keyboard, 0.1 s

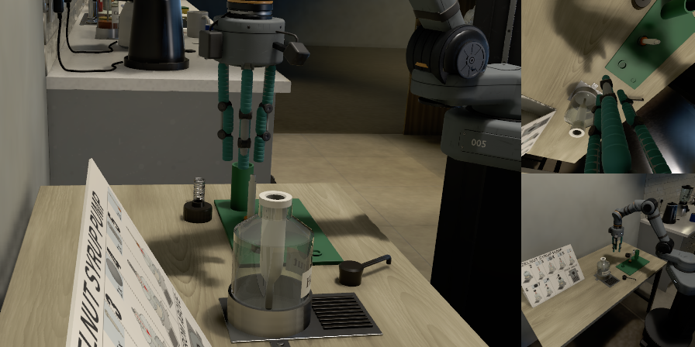R -11 284 1018, 0 100 -1, -3 1 100, 38. Base. Camera 467, 2 29 96, 100 -5 0

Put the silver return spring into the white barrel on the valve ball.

> a6 f6 w22
